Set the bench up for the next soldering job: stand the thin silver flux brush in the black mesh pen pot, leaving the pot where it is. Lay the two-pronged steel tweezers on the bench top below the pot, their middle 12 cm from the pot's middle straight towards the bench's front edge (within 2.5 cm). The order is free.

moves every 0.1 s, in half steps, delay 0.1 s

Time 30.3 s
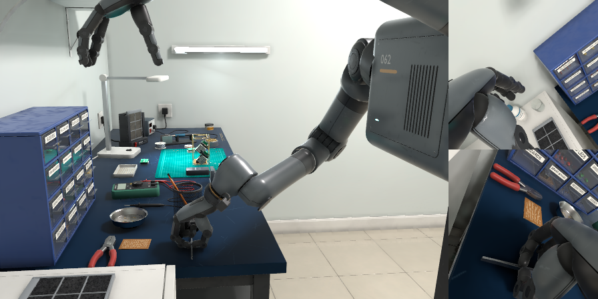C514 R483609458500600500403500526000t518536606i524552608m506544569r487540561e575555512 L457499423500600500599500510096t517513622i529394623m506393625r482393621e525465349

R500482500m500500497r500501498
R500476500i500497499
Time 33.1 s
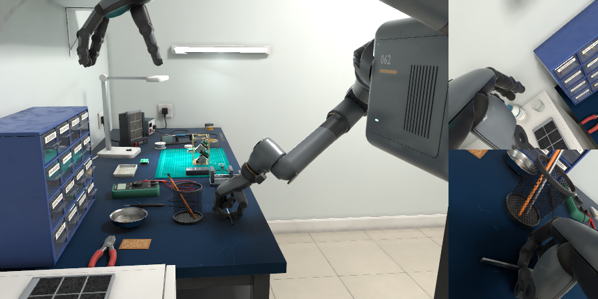C514 R506610503500600501403500524000t517537607i524551609m506544566r487542558e605526532 L457499423500600500599500510096t517513622i529394623m506393625r482393621e525465349

R500500500498500500500i500498499
Rt500501500i500499500
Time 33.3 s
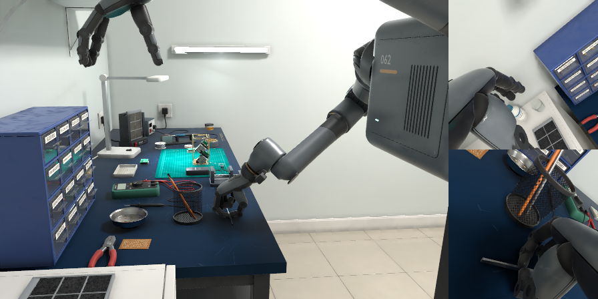C514 R506610503500600500403500524000t517537607i524551609m506544566r487542558e606526532 L457499423500600500599500510096t517513622i529394623m506393625r482393621e525465349

Rt500499500i500501500
Rt500498500
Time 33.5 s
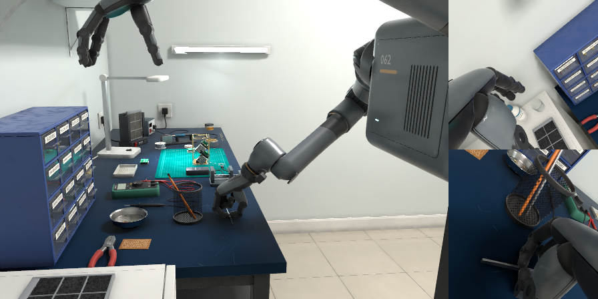C514 R506610503500600500403500524000t517537607i524551609m506544566r487542558e606526532 L457499423500600500599500510096t517513622i529394623m506393625r482393621e525465349

Rt500498500i500502500
Rt500498500i500502500
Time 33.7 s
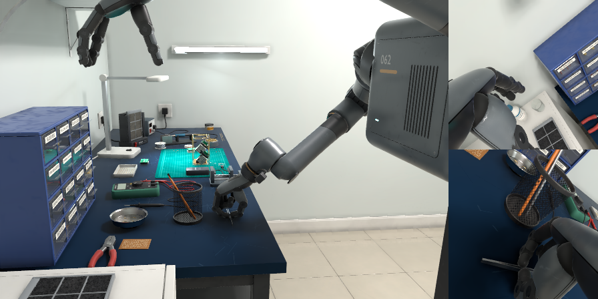C514 R506610503500600500403500524000t516535608i524552609m506544566r487542558e606526532 L457499423500600500599500510096t517513622i529394623m506393625r482393621e525465349

Rt501495500i501508500m500500501r500500501
Rt501490500i501513499m500500505r500499505
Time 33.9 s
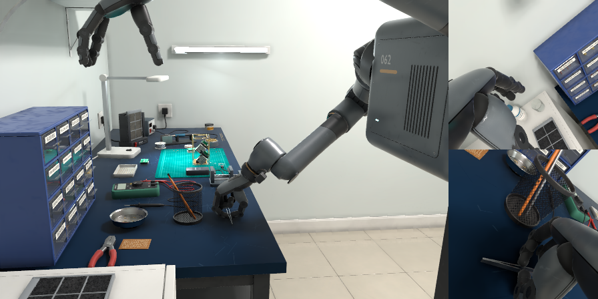C514 R506610503500600500403500524000t516533607i525554609m506544566r487542558e606526532 L457499423500600500599500510096t517513622i529394623m506393625r482393621e525465349

Rt501492500i501510500m500500506r500498506
Rt500497500i500504500m500500506r500499505
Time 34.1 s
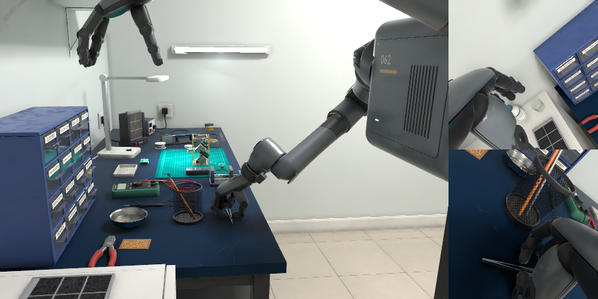C514 R506610503500600500403500524006t517529607i525560609m506544567r487542559e606526532 L457499423500600500599500510096t517513622i529394623m506393625r482393621e525465349

R500498500t500502500m500500504r500500504
R500484500t500503500m500500503r500500503
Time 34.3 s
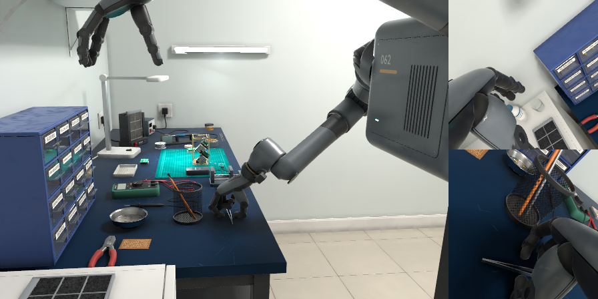C514 R506610503500600500403500524012t517526607i526565609m506544572r487540564e606526532 L457499423500600500599500510096t517513622i529394623m506393625r482393621e525465349

R500468500
R500458502
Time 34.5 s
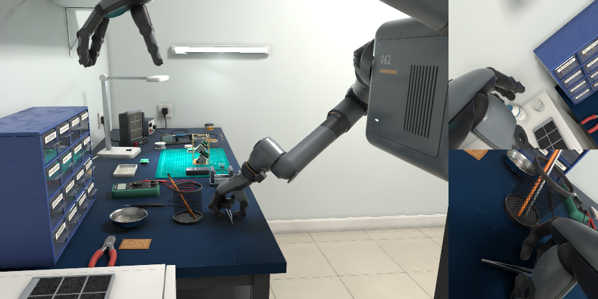C514 R506609503500600500403500524010t517527608i526564609m506544574r487541566e606525532 L457499423500600500599500510096t517513622i529394623m506393625r482393621e525465349

R499450504
R500440510
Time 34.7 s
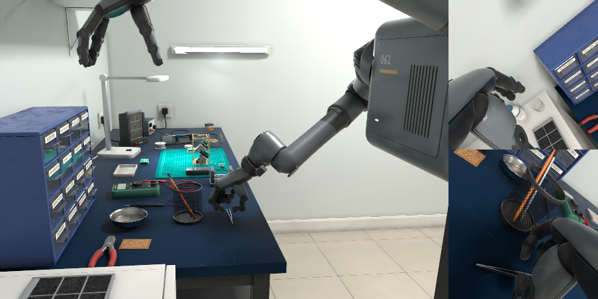C514 R506604503500600500403500524009t517528607i526564609m506544574r487540566e606522533 L457499423500600500599500510096t517513622i529394623m506393625r482393621e525465349

R499432515e505442513
R499434515e504442511
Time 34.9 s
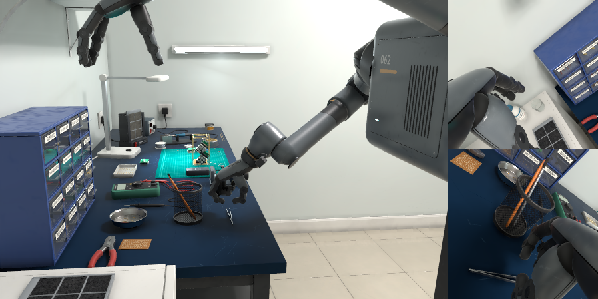C514 R506598505500600500403500524009t517528607i526564609m506544575r487540566e607517535 L457499423500600500599500510096t517513622i529394623m506393625r482393621e525465349

R498440513e509454506
R498452511e511470502
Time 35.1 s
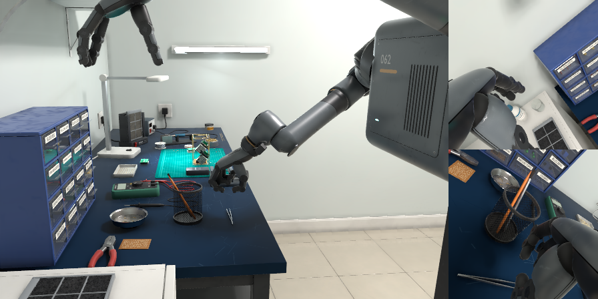C514 R506590506500600499403500524009t517528607i526564609m506544575r487540566e607510536 L457499423500600500599500510096t517513622i529394623m506393625r482393621e525465349

R500466508e508480500
R501484504e506488501
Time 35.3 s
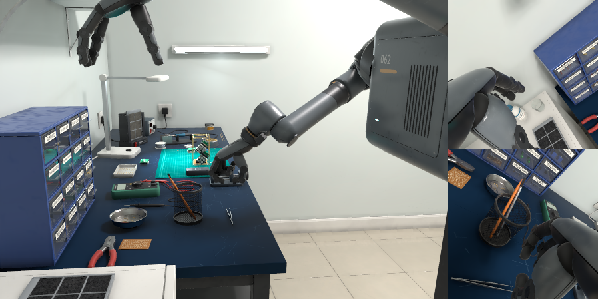C514 R506584508500600500403500524009t517528607i526564609m506544575r487540566e609506536 L457498423500600500599500510096t517513622i529394623m506393625r482393621e525465349

Re500498500
hold
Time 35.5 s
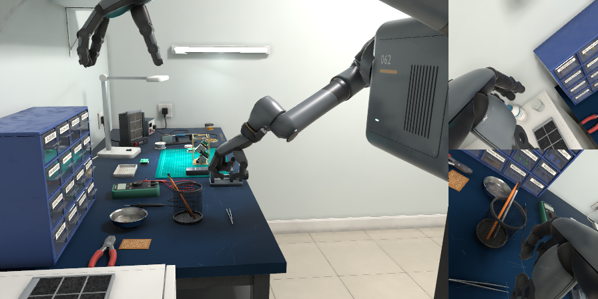C514 R506582508500600500403500524009t517528607i526564609m506544575r487540566e609506536 L457498423500600500599500510096t517513622i529394623m506393625r482393621e525465349

hold
hold
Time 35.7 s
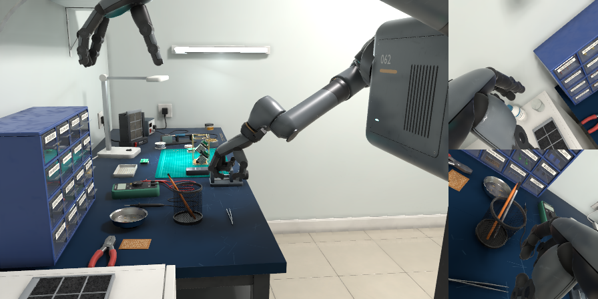C514 R506583508500600500403500524009t517528607i526564609m506544575r487540566e609506536 L457499423500600500599500510096t517513622i529394623m506393625r482393621e525465349

R500498500
hold
R500500500
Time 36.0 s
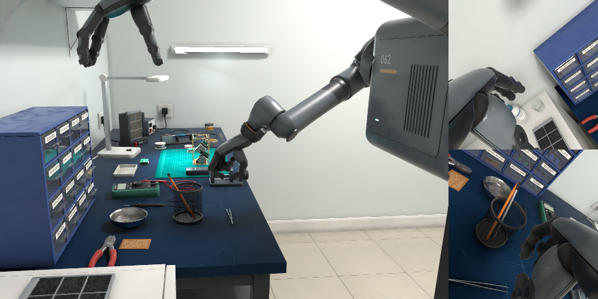C514 R506582508500600500403500524009t517528607i526564609m506544575r487540566e609506536 L457499423500600500599500510096t517513622i529394623m506393625r482393621e525465349

hold
hold
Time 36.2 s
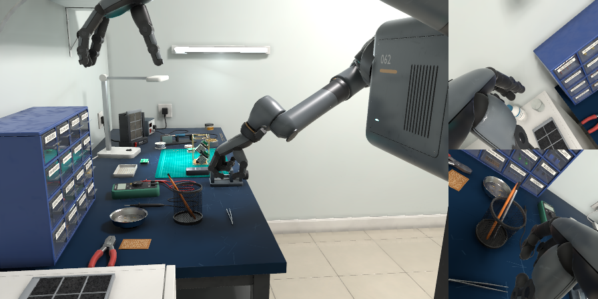C514 R506582508500600500403500524009t517528607i526564609m506544575r487540566e609506536 L457499423500600500599500510096t517513622i529394623m506393625r482393621e525465349

hold
hold
